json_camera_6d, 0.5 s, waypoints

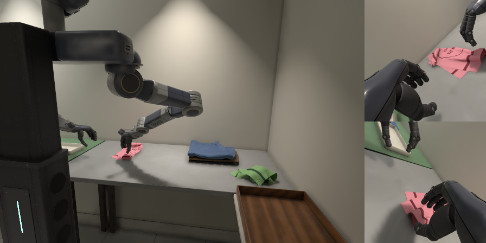R -329 158 1176, -24 89 38, -61 -44 66, 40, tips 15 19 125, 21 74 125, 4 74 125, -13 75 121, -28 77 109. L -541 119 1193, 23 87 43, -52 49 -70, 45, tips 15 -17 124, 21 -77 125, 4 -77 125, -13 -78 122, -28 -80 109. Base. Camera 1259, 2 -98 -21
{"right": {"position": [-0.329, 0.158, 1.176], "rotation": [-0.753, 0.074, -0.653, -0.612, -0.442, 0.656], "gripper": 0.040, "thumb": [0.015, 0.019, 0.125], "index": [0.021, 0.074, 0.125], "middle": [0.004, 0.074, 0.125], "ring": [-0.013, 0.075, 0.121], "little": [-0.028, 0.077, 0.109]}, "left": {"position": [-0.541, 0.119, 1.193], "rotation": [0.825, 0.065, -0.562, -0.518, 0.486, -0.704], "gripper": 0.045, "thumb": [0.015, -0.017, 0.124], "index": [0.021, -0.077, 0.125], "middle": [0.004, -0.077, 0.125], "ring": [-0.013, -0.078, 0.122], "little": [-0.028, -0.080, 0.109]}, "base": [0.000, 0.000, 0.000]}

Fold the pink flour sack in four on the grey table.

{"right": {"position": [-0.367, 0.168, 1.200], "rotation": [-0.305, 0.211, -0.929, -0.948, -0.159, 0.275], "gripper": 0.040, "thumb": [0.015, 0.019, 0.125], "index": [0.021, 0.073, 0.125], "middle": [0.004, 0.074, 0.125], "ring": [-0.013, 0.075, 0.121], "little": [-0.027, 0.077, 0.109]}, "left": {"position": [-0.541, 0.119, 1.193], "rotation": [0.825, 0.064, -0.562, -0.518, 0.486, -0.704], "gripper": 0.045, "thumb": [0.015, -0.017, 0.124], "index": [0.021, -0.076, 0.125], "middle": [0.004, -0.077, 0.125], "ring": [-0.013, -0.078, 0.122], "little": [-0.028, -0.079, 0.109]}, "base": [0.000, 0.000, 0.000]}
